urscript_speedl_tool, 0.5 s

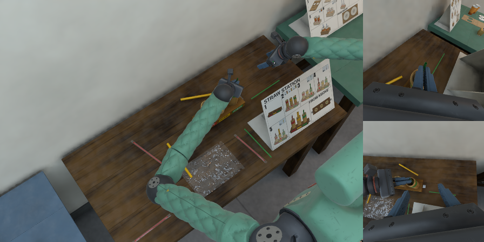R 371 1532 1157, -45 84 31, 57 1 82, 72. L 256 1679 1138, 38 61 70, 88 1 -48, 4. Base. Camera 1876, 0 87 48, 100 0 0

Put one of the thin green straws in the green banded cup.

speedl(in_tool([0.000, 0.000, 0.001, 0.00, 0.00, 0.00]), a=5) # right
rq_move(88) # right
speedl(in_tool([0.000, -0.001, 0.001, 0.00, -0.01, 0.00]), a=5) # left
rq_move(194) # left
set_base([0.000, 0.000, 0.000])
